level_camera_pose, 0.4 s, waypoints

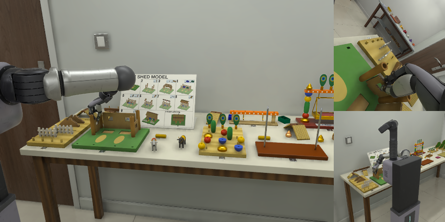R -352 434 1220, -4 100 4, -98 -4 18, 1, tips 12 31 105, 20 44 106, 5 45 106, -8 35 51. Base. Camera 1296, -1 32 95, 100 3 0
R412609555496600504402496518001t500500500i500500500m500500500r500500500 B500500500

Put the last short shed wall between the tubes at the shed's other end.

R412612555497600504402497519000t503531484i496485493m499485491r500500498
